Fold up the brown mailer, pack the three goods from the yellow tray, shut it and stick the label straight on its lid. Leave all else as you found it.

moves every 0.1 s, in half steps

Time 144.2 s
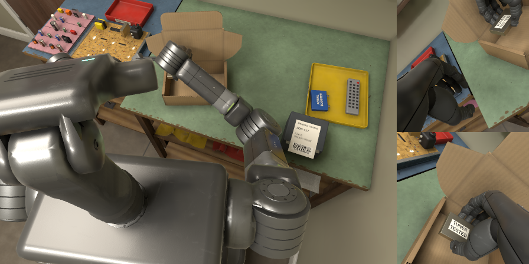C565 R469683394495600504504496600039t514518624i521571626m504571625r487571622l472567609e530664324 L421678382503600506455507411030t515476624i521431625m504431625r488430622l472428610e349651310

R503590499
R503600497
R503586497
R503556499e502514486
R501532498
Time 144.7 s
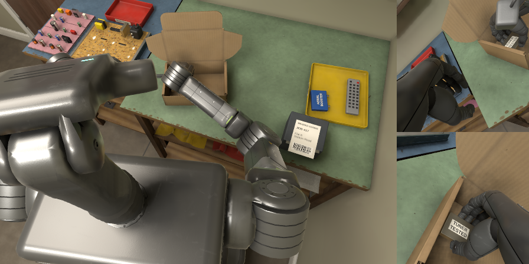C565 R469702394495600504504497600039t514518624i521571626m504571625r487571622l472567609e531671318 L421678382503600506455507411030t515476624i521431625m504431625r488430622l472428610e349651310

R501520498t502524494
R501514498
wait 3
Rt500512498i500493499m500497499r500498499
Rt500499500i500499500m500499500r500499500
Ri500501500m500501500r500501500l500501500
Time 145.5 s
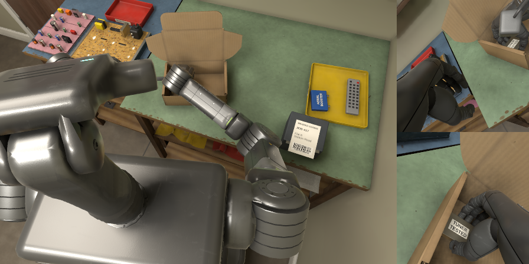C565 R469705394495600504504496600039t515517624i521571626m503571625r487571622l472567609e531672317 L421678382503600506455507411030t515476624i521431625m504431625r488430622l472428610e349651310

Rt500499500i500502500m500502500r500502500l500502500
Rt500499500i500503500m500503500r500503500l500503500
Rt500498500i500503500m500503500r500503500l500504500
Rt500493500i500509500m500509500r500510500l500512500
Rl500514500
Rt500496500
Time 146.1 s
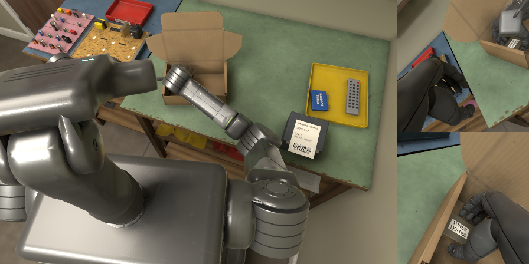C565 R469705394495600504504496600056t515510624i521581626m503581626r487581622l472579610e531672317 L421678382503600506455507411030t515476624i521431625m504431625r488430622l472428610e349651310

Rl500505500
Rt500501500
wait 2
Re492506493
Re477520480
Rt500501500e462530469
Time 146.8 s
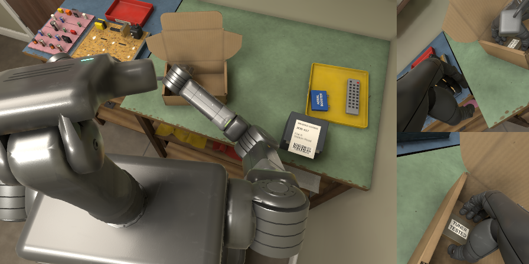C565 R469705394495600504504496600058t515510624i521582626m503582626r487583622l472584610e530673316 L421678382503600506455507411030t515476624i521431625m504431625r488430622l472428610e349650310

Re453534464
Rt500501500e447530462
R501500498e457522470
Re476510484
hold
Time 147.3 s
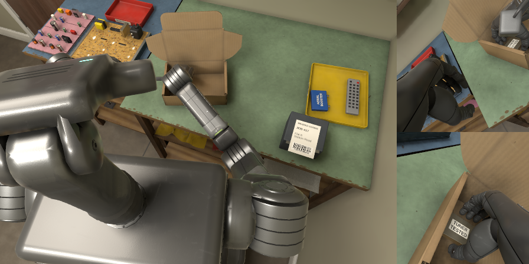C565 R469705394495600504504497600057t515511624i521582626m503582626r487583622l472584610e520679309 L421678382503600506455507411030t515476624i521431625m504431625r488430622l472428610e349651310

hold
R504470499t500501500e517488520
R507438498e534472540
R506414500e535460549
R508412496e520462542
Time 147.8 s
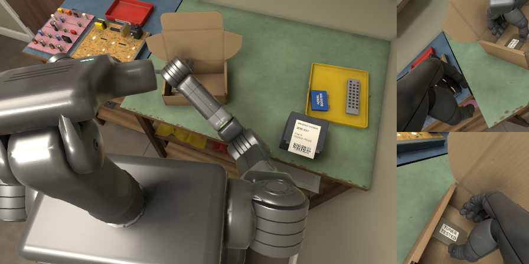C565 R470694394495600504504496600056t515511624i521583626m503582626r487583622l472584610e525675314 L421678382503600506455507411030t515476624i521431625m504431625r488430622l472428610e349651310

R524406489e523470533
R555404480e557466531
R592420468e610456524
R618448458499500497500e641456505
R636470448499502497500e639474477
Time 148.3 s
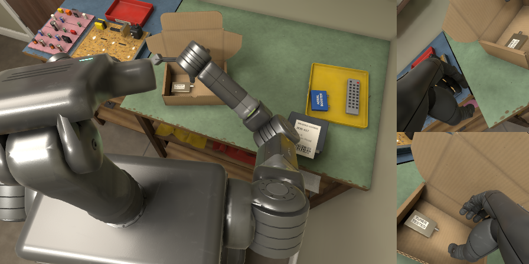C565 R487677388496600504504496600056t515511624i521583626m503582626r487583622l472584610e543666320 L421678382503600506455507411030t515476624i521431625m504431625r488430622l472428610e349651310

R638480447
R638482447498504499500
R637484451
R640486456496502499500
R643490465497502497500
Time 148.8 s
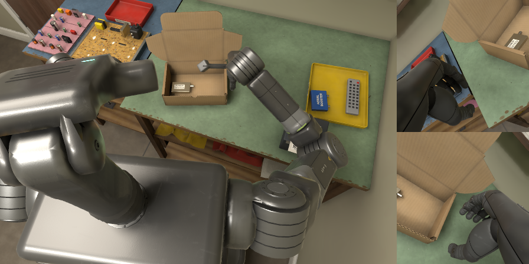C565 R520673376497600503506497600056t515511624i521583626m503582626r487583622l472584610e569664305 L421678382503600506455507411030t515476624i521431625m504431625r488430622l472428610e349651310

R645490481499504497500
R644494497
R640498523498504499500
R631502550
R608508582499502497500
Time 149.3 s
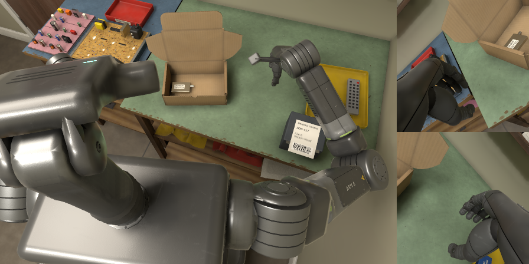C565 R552673380498600502509498600056t515511624i521583626m503582626r487583622l472584610e585657291 L421678382503600506455507411030t515476624i521431625m504431625r488430622l472428610e349651310

R590514606
R579522615501504496500
R583526602
R593534544501504496500
R600538477
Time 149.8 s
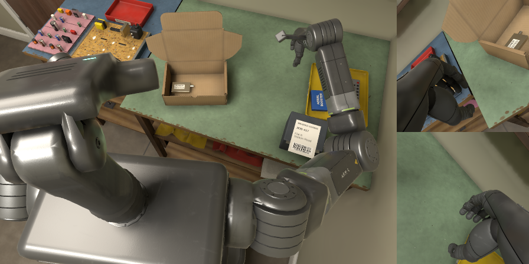C565 R571678401499600501511499599056t515511624i521583626m503582626r487583622l472584610e582654302 L421678382503600506455507411030t515476624i521431625m504431625r488430622l472428610e349651310

R593540418501504498500
R581534389
R570530377501502498500
R565526382
R540518420
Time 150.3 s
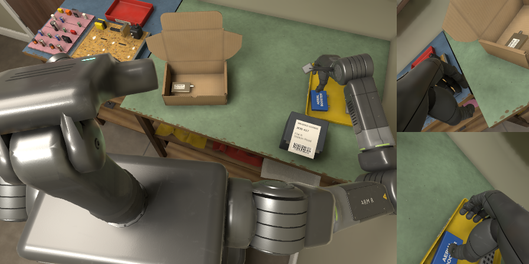C565 R588686380500600502512498599056t515511624i521583626m503582626r487583622l472584610e594652277 L420678382503600506455507411030t515476624i521431625m504431625r488430622l472428610e349651309

R503496499500500500500 L503496497 B500500499
hold
hold
hold
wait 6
R500498500e430592524
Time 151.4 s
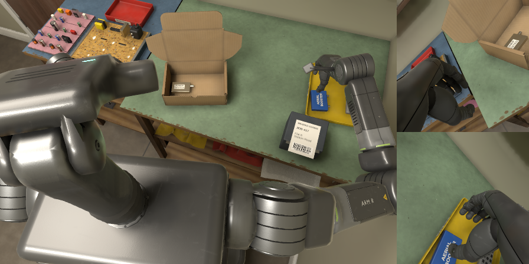C565 R588686379500600502512498599056t515511624i521583626m503582626r487583622l472584610e594652277 L421678382503600506455507411030t515476624i521431625m504431625r488430622l472428610e349651310

Re380636548
Re372630552
Re406572546
Re440536531
hold
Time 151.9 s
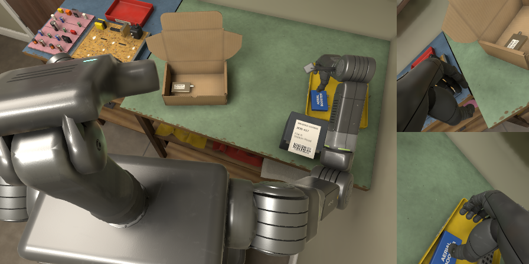C565 R588686379500600503512497599056t515511624i521583626m503582626r487583622l472584610e572674287 L421678382503600506455507411030t515476624i521431625m504431625r488430622l472428610e349651310

hold
R501498498
hold
hold
R512504475t500496500i500504500m501504500r500504500l500504500
R524510451t500490500i500509500m501510500r500510500l501506499
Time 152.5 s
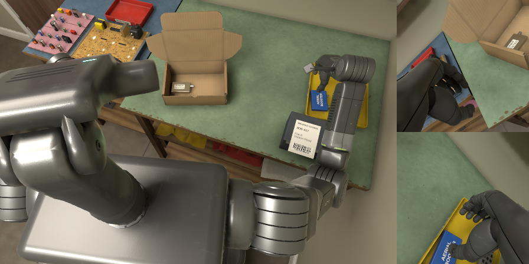C565 R588686379500600502512498599056t515511624i521583626m503582626r487583622l472585610e571674287 L421678382503600506455507411030t515476624i521431625m504431625r488430622l472428610e349651310

R523510455t500485500i500514500m500514500r500514500l501509497
R512504476t500484500i500513500m500517500r501516500l500513495
Rt500486499i500513499m500514500r501514499l500512495
R500498500498502499500i500508498
Rl499506497
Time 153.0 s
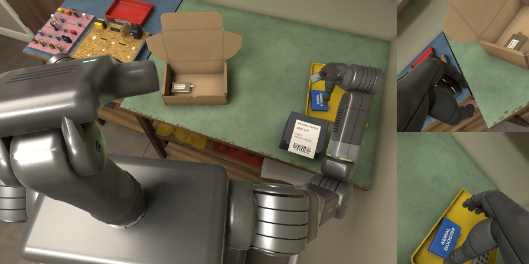C565 R592688373500600502512498599096t515490624i521603625m504605626r488605621l473600605e572676281 L421678382503600506455507411030t515476624i521431625m504431625r488430622l472428610e349651310

Rl499504498
Ri500501500
R500510500
R501532498500502500500
R501552498500504500500
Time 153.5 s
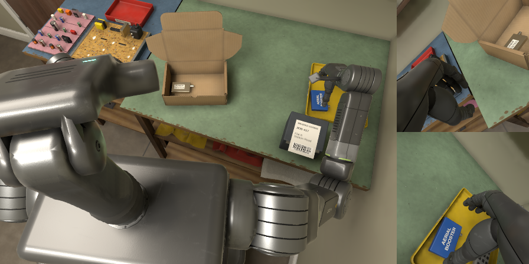C565 R592690373500600502513498599096t515489623i521605624m504605626r488606621l472604603e571676281 L421678382503600506455507411030t515476624i521431625m504431625r488430622l472428610e349651310

R501560496500506500500
R501556498
R501550498
R500538500
R500530500
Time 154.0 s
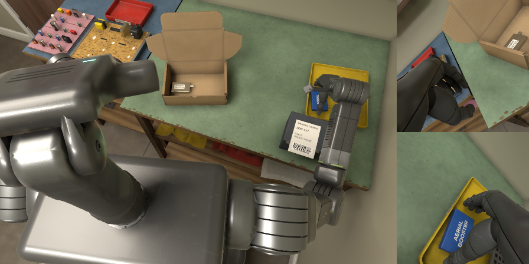C565 R592703372500600501516499599096t515489623i521605624m504605626r488606621l472604603e568680278 L421678382503600506455507411030t515476624i521431625m504431625r488430622l472428610e349651310

R500518500
hold
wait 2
Rm500500499
hold
R499500502
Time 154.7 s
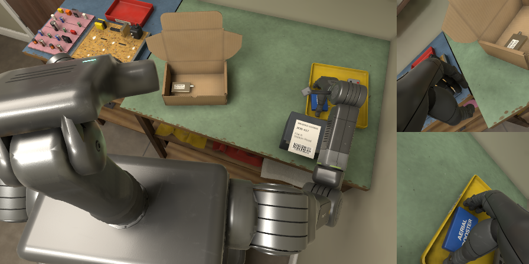C565 R592705372500600502516498599096t515489623i521605624m504605625r488606621l472604603e567680277 L421678382503600506455507411030t515476624i521431625m504431625r488430622l472428610e349651310

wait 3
Rm500500501
Rt500505501i500496501m500498501r500498500l500499500
Rt500510501i500490501m500492500r500492500l500495503
Rt500515501i500486501m500488500r500487500l500492504
Rt500513500i500488500m500488500r500487500
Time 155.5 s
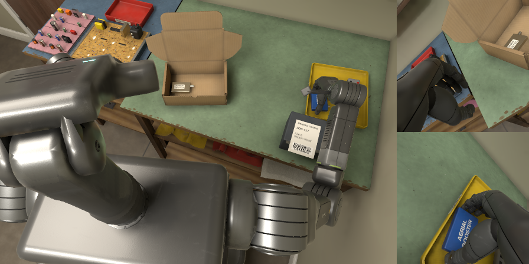C565 R592705373500600502516498599082t515498624i521593626m504596625r488595621l472598606e567680277 L421678381503600506455507411030t515476624i521431625m504431625r488430622l472428610e349651310

Rt500513500i500489500m500488500r500487500l501493503
Rt500500501i500502500m500488500r500499500l501493503
Rt500508500i500497500m500499500r500498501
Rt499520500i500494500l500497501
R501494498t500531499i500488500m500498500r500497500
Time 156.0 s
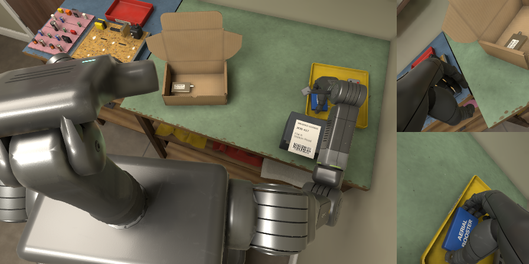C565 R592705373501600502516498599078t516499624i521592625m504593625r488593622l473590609e567680277 L421678382503600506455507411030t515476624i521431625m504431625r488430622l472428610e349651310

R500472500i500487501m500495500r500497500
R500442500i500485501m500493500l499501500e508492515
R500408500m500492500r500495500
R500402500
R500430500
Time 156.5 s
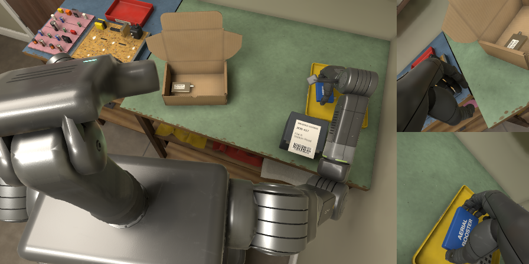C565 R592690373501600502516498599077t515501624i521593625m504593625r488593621l472589609e570677281 L421678382503600506455507411030t515476624i521431625m504431625r488430622l472428610e349651310

R501470498
hold
hold
R464474508
R426454514
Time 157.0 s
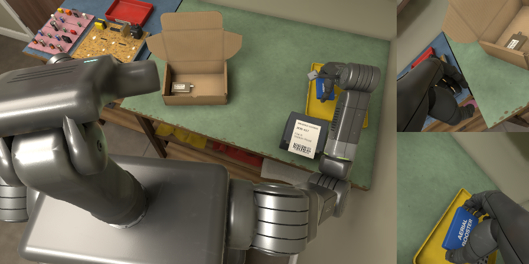C565 R589686373500600502516498599077t515501624i521592625m504593625r488593621l472589609e571676282 L422678382503600506455507411030t515476624i521431625m504431625r488430622l472428610e349651310

R388452523502498501500
R375474525500496500500
R366490527500494500500
R363494528500492500500
R364496526
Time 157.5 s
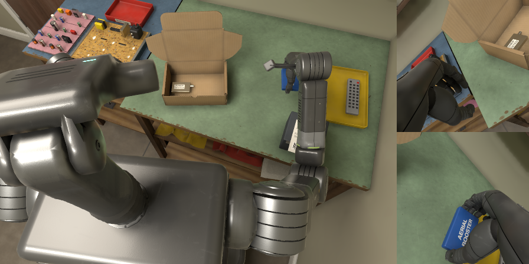C565 R562681379501600502513498599077t516501624i521592625m504593625r488593621l472589609e562679291 L421678382503600506455507411030t515476624i521431625m504431625r488430622l472428610e349651310

R364498526499494502500
R366498527499494502500
R364498526500492500500t499527498
R364498526500494500500e444496543
R364498526502494501500e465484545
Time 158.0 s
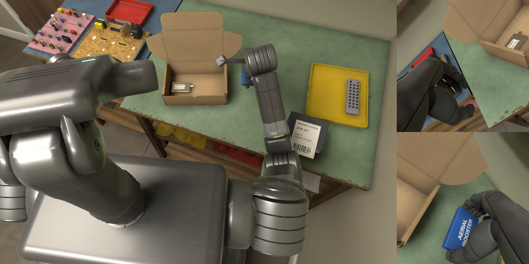C565 R526681386500600501507499600077t515501624i521592625m504593625r488593621l472589609e547680301 L421678382503600506455507411030t515476624i521431625m504431625r488430622l472428610e349651310

R368498527502494501500e480474550 L501498498
R368500527502494501500e490462558
R366500527499496502500e492450567
R377500524e489442568
R418498514e492458546
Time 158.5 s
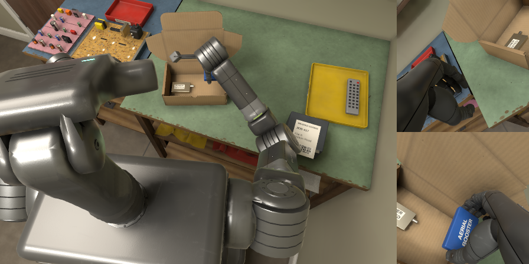C565 R495681393501600501504499600077t515501624i521593625m504593625r488593621l472589609e544670316 L421678382503600506455507411030t515476624i521431625m504431625r488430622l472428610e349651310

hold
hold
R505498497
hold
R501520498
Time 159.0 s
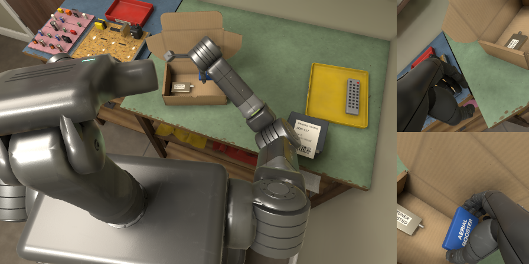C565 R493681393500600502504498600077t515501624i521592625m504593625r488593621l472589609e543668318 L421678382503600506455507411030t515476624i521431625m504431625r488430622l472428610e349651310

R501556498
R503590499
R503602499
R503586499
R501558496
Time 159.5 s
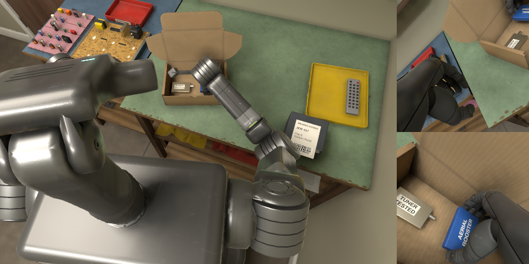C565 R493700394500600501504499600077t515501624i521593625m504593625r488594621l472589609e543674312 L421678382503600506455507411030t515476624i521431625m504431625r488430622l472428610e349651310

R503530499
R501520498
R503514499
hold
R503500499
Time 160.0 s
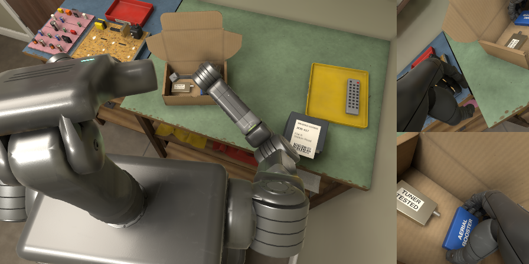C565 R493705394500600502504498600077t515501624i521593625m504593625r488593621l472589609e543676310 L421678382503600506455507411030t515476624i521431625m504431625r488430622l472428610e349651310

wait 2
Rt499513501i500492501m501496500r500497500
Rt500499500i500499500m500499500r500499500
Ri500501500m500501500r500501500l500501500
Rt500499500i500502500m500502500r500502500l500502499
Ri500503500m500503500r500503500l500503499
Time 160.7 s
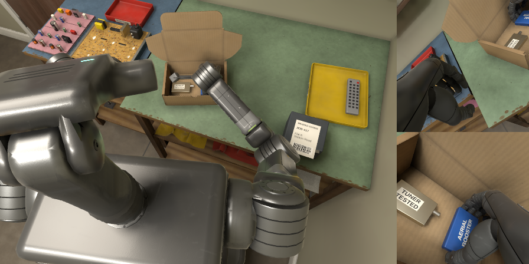C565 R493705393500600502504498600081t515498624i521594625m504594625r487595621l472589609e543676310 L421678382503600506455507411030t515476624i521431625m504431625r488430622l472428610e349651310

Rt500499500i500503500m500504500r500504500l500504499
Rt500492500i500505501m500510500r500507500l500510496
Rt500493500i500505500m500511500l500510496
Rt500496500m500510499
Rm500506499
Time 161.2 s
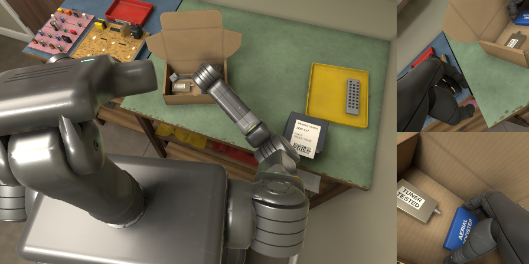C565 R493705393500600502504498600095t515491624i521598627m504605625r487602621l473599605e543676310 L421678382503600506455507411030t515476624i521431625m504431625r488430622l472428610e349651310

Rt500502501i500505499m500502500l500503499
Rt500507502i500504499m500498500
Rt501511503i500501500m500496501
Rt501515503i500496501m500495501
Ri500496501
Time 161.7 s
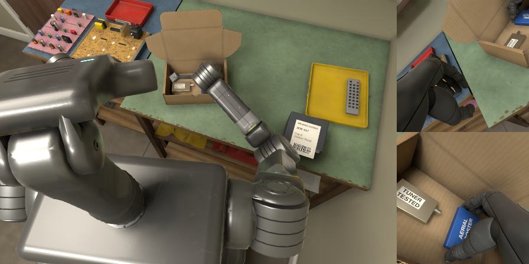C565 R493705393500600501504499600087t515499626i521599626m504602626r487602621l472601604e543676310 L421678382503600506455507411030t515476624i521431625m504431625r488430622l472428610e349651310

Rt500509501m500498500r500497500l500498501
R500496500t500504500i500499500m500500499
R500470500t500502500
R502438501r500498500l500498501
R503414499t500499499i500499500r500498500e506474529
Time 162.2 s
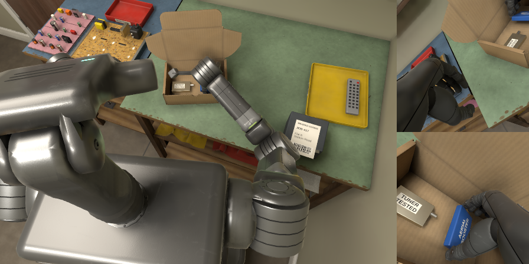C565 R493698394500600502504498600083t515502626i521598626m504601625r487599621l472599605e543674311 L421678382503600506455507411030t515476624i521431625m504431625r488430622l472428610e349651310

R508410496t500497499i500501500e509470530
R532412493t500496499r500502500l500502499
R564416491500504500500t500491499i500503499r500504500l500503499
R603442486500524500500
R629470484500548500500t500495499
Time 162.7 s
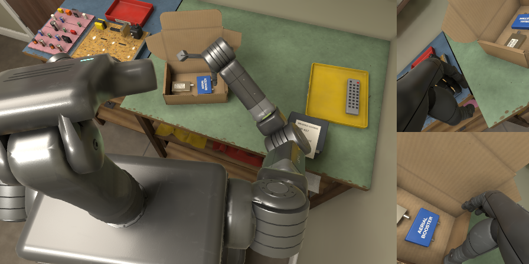C565 R507681392500600502513498599091t515493625i521597627m504601625r487601621l472600605e550669315 L421678382503600506455507411030t515476624i521431625m504431625r488430622l472428610e349651310

R643496480500564500500
R643502480501568498500
R643506480499570497500e540502473
R642506482500570500500e539498477
R645508481500568500500e536496478
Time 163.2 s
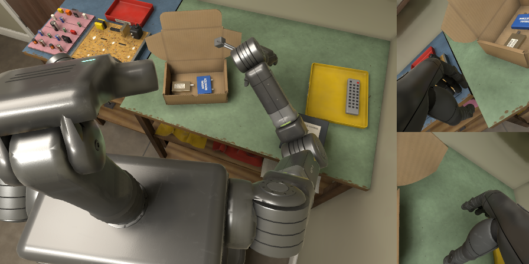C565 R540682388501600502564498577092t515492624i521597627m504601625r487602621l473600605e560670308 L421678382503600506455507411030t515476624i521431625m504431625r488430622l472428610e349651310

R646510481500568500500e532496479
R645508481499568497500e528492486
R642510482499568497500e524488491
R642510482501568498500e522486496
R644510483501568498500e520482502
